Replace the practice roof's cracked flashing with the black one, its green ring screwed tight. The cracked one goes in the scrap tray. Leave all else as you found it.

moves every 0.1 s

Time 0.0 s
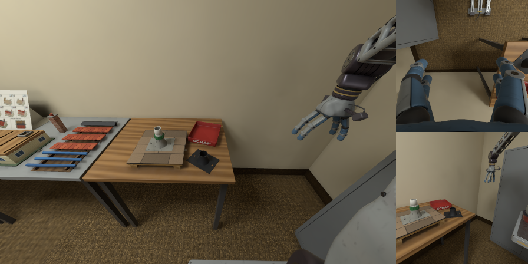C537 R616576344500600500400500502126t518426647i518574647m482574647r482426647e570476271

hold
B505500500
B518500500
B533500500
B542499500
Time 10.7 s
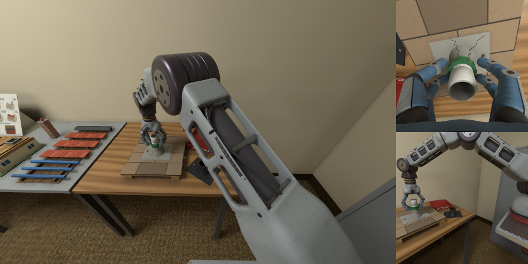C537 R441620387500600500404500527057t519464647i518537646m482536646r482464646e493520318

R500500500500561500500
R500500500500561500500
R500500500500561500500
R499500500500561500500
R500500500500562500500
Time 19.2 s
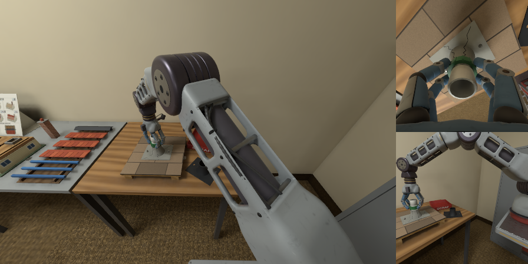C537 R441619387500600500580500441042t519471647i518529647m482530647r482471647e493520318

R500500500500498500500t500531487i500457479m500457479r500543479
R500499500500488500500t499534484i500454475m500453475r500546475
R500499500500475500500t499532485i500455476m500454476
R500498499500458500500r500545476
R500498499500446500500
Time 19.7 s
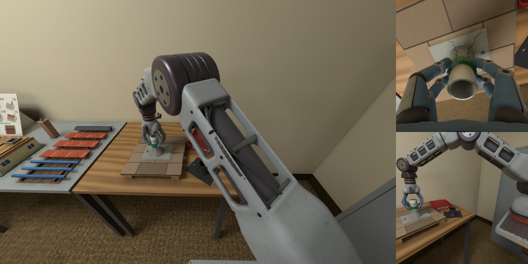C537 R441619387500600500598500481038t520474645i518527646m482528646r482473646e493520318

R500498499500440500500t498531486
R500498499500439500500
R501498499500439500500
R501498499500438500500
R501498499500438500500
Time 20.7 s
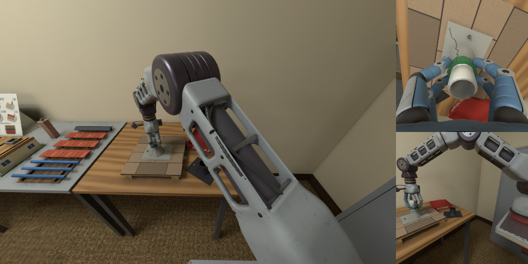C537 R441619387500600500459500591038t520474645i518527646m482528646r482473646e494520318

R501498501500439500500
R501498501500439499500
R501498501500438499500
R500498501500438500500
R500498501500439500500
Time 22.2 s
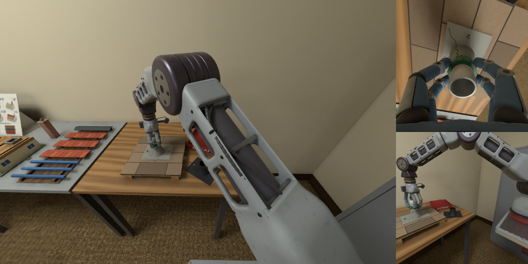C537 R441618387500600500532500405042t520472646i518530647m482530647r482472647e494520318

R499499500500493500500
Rt500500499i500499499m500500499r500500499
R500500500500502500500t500498499i500501499m500502499r500498499
R500500500500511500500t499493500i500505499m500506499r500493499
R500500500500523500500t499492501i500505500m500506500r500493500
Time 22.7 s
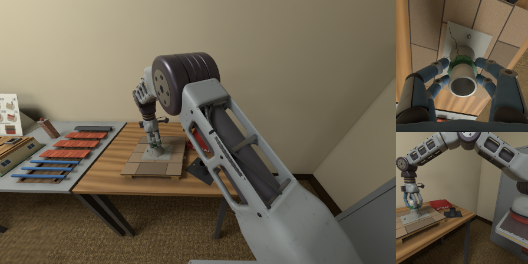C537 R440618387500600500525500403051t520467645i518534646m482534646r482468646e493520318

R500500500500539500500t499495501i500505500m500503500
R501501500500551500500i500502501r500498501
R501500500500556500500
R500500500500557500500i500499500
R500500500500557500500i500499500
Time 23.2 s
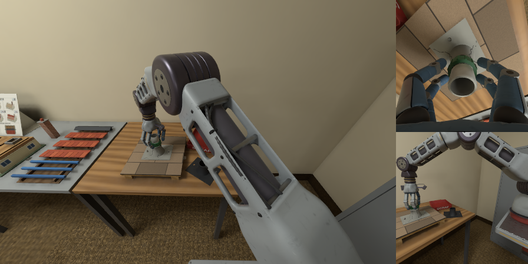C537 R441618387500600500438500422057t519464646i518536647m482536646r482464647e494520318

R500500500500557500500
R500500499500557500500
R500500499500557500500
R500500500500557500500
R500500500500555500500t500501501i500498500m500499501r500502500
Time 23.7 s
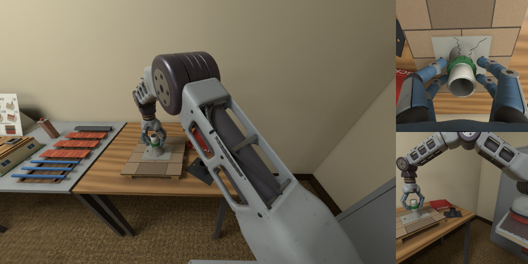C537 R441618387500600500401500512056t519464646i518536647m482536646r482464647e494520318

R500500500500545500500t500505501i500495500m500495501r500505500
R500500500500533500500t500508500i500491500m500492500r500509500
R500500500500519500500t500510500i500489500m500489500r500511500
Rt500506500i500495500m500495500r500505500
Rt500501500i500499500m500499500r500501500
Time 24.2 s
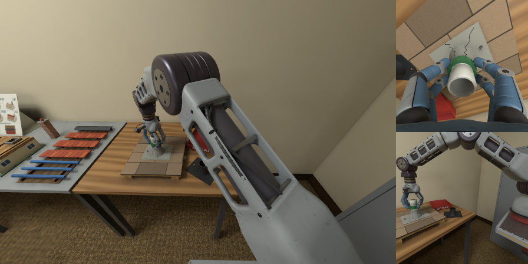C537 R441618387500600500414500551043t519471647i518529647m482529647r482471647e493520318

R500500500500498500500t499513496i500480494m500482495r500519494
R500500500500488500500t499526490i500463484m500464485r500537484
R500500500500476500500t500535484i500452474m500453475r500548474
R500499500500461500500
R500498500500450500500m500455476r500546475
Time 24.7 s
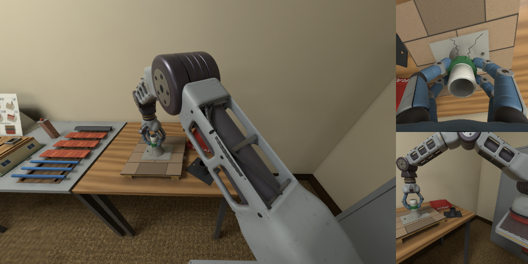C537 R441618387500600500401500512038t520474646i518527646m482527646r482473646e494520318

R500498500500444500500t499532485
R500497500500443500500
R500497500500443500500
R500497500500443500500
R500496500500443500500
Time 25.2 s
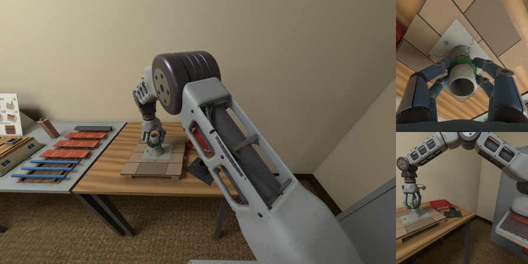C537 R441618387500600500438500422038t520474646i518527646m482527646r482473646e494519318

R500496500500443499500
R500496500500443499500
R500495500500445500500
R500496500500454500500
R500501500500466500500
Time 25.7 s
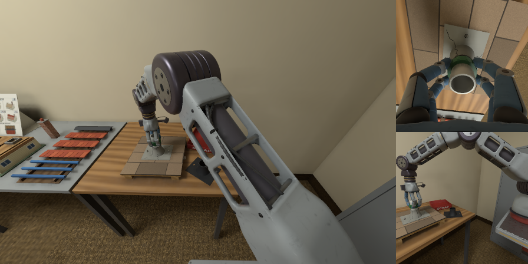C537 R441617387500600500524500403038t520474646i518527646m482527646r482473646e494519317

R500501500500481500500
hold
hold
hold
R500496499
R500491499
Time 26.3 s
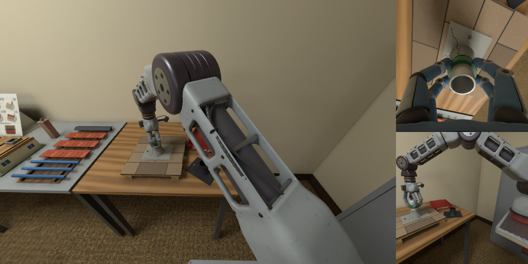C537 R441617387500600500534500406038t520474646i518527646m482527646r482473646e494519317

R500479500
R500470500
R500467500
R500471500
R500480500
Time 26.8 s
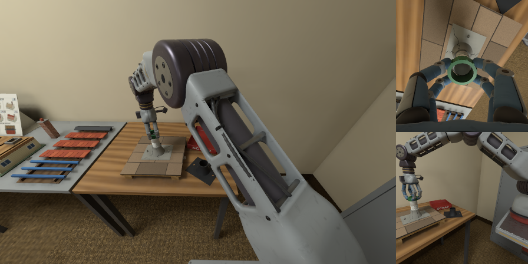C537 R441603387500600500534500406038t520474646i518527646m482527646r482473646e496514315

R500489500
hold
hold
R500500500
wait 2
R502500498500504500500
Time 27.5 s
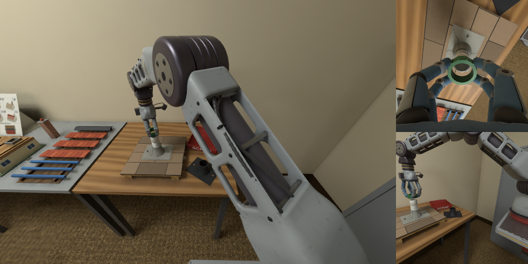C537 R441600387500600500534500406038t520474646i518527646m482527646r482473646e496514314

R506500493500509500500
R516499484500523500500
R526500474500537500500
R534499465500550500500
R538501460500557500500
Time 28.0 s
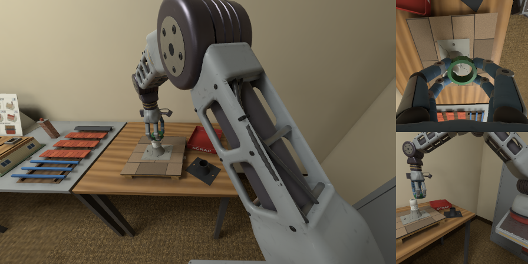C537 R450600377500600500485500401038t520474646i518527646m482527646r482473646e503502307

R539506459500558500500
R536515462499553500500
R527527472499540500500
R517538482499526500500t498531486i501453475m501455476r501545476
R508545491499513499500
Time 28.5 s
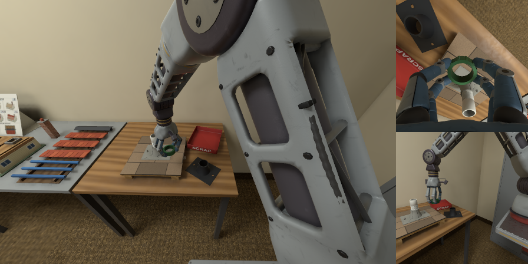C537 R466611361499600500418500442038t519474646i518527646m482527646r482473646e510492299

R502546497i501453475m501455476r501545476
R500544500500501500500i501453475m501455476r501545476
R500539500i501453475m501455476r501545476
R500531500i501453475m501455476r501545476
R500522500t499525490i501463483m501464484r501536484
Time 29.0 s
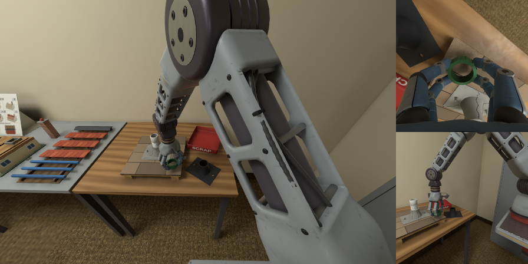C537 R467632360500600500416500446038t519474646i518527646m482527646r482473646e505501307

R500512500t500509498i500486497m500487497r500513497
R500506500t500499500i500500501m500500501r500500501
Ri500501500m500501500r500499500
hold
Rt500500499i500500499m500500499r500500499
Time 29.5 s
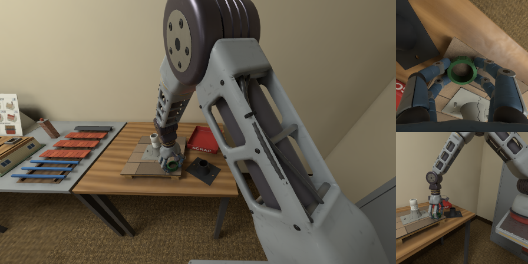C537 R467635360500600500416500446043t519471646i518530647m482530647r482471647e504502308

Rt500498500i500502500m500502500r500498500
Rt500493500i500506500m500506500r500493500
Rt499492500i500507500m500507500r500493500
R500496500t499495500i500504500m500505500r500495500
R500489500m500502500r500498500
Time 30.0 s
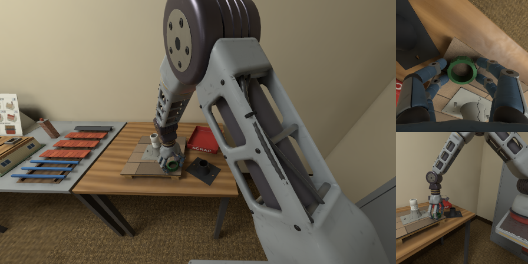C537 R467634360500600500416500446056t518464646i518536647m482536646r482464646e504502308

R500474500t500501501
R499458500
R495446505
R488444513
R476449525
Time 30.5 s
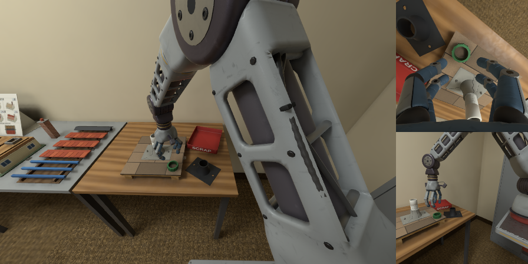C537 R464611363500600500416500446055t518465647i518536647m482536646r482464646e509494301

R464456537
R457470545
R455484548
R462500541
R473511529
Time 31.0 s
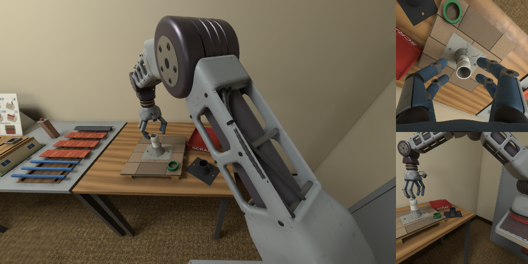C537 R443600384500600499416500446055t518465647i518536647m482536646r482464646e499508311

R485523516
R493534507
R498542501
R500544500t500501500
R500539500t500504500i500496500m500496500r500504500
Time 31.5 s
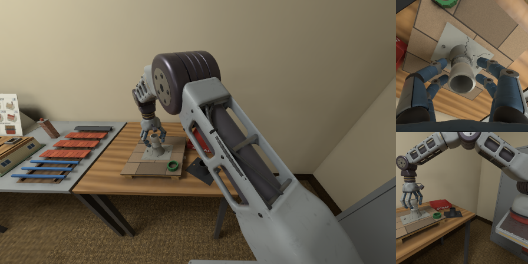C537 R441619387500600499416500446055t518465647i518536647m482536646r482464646e494519318

R501531500t500508500i500493500m500493500r500507500
R500520499t500510500i500490500m500490500r500510500
R500511500t500511500i500489500m500489500r500511500
R500505500t500503500i500490500m500490500r500510500
Rt500510496i500488496m500487496r500512496
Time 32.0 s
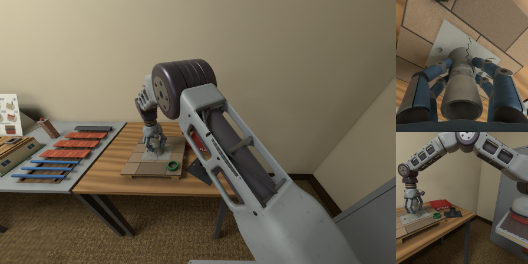C537 R441626387500600500416500446036t519474647i518526647m482527647r482475647e492523319

Rt500522490i500471487m500470487r500528488
Rt500534483i500457476m500456475r500542476
Rt499529487i500462481m500461480r500538481
Rt499521492i500471488m500470488r500529488
R500499500r500528488
R500494500
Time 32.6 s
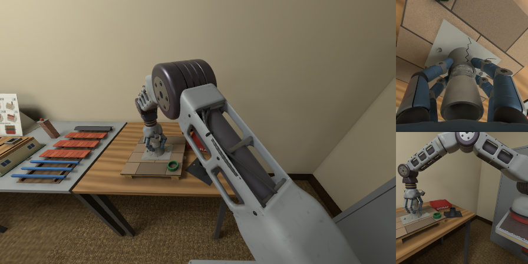C537 R441627387500600500416500446031t520477646i518524646m482525646r482477645e492523319

R500486500m500470487
R500470500
R500456500
R500446500t499524489i500467484m500466484r500533485
R500446500t499527488i500463481m500462481r500537482
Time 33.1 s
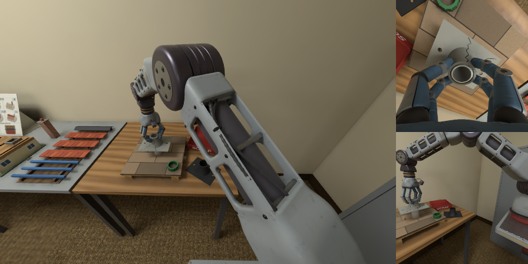C537 R441607387500600500416500446031t520477645i518524645m482524646r482477645e495516316

R500450500t499530485i500459477m500458477r500540478
R500459500
R500473501
R500486500t498529486i501459478m501459477r501540478
hold
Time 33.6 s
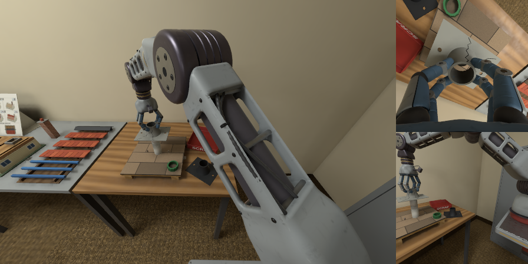C537 R441592387500600500416500446030t520478645i518523645m482524645r482477645e497512313

hold
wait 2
R500500501
R503500502
R510500505500501500500
R525499513500503500500
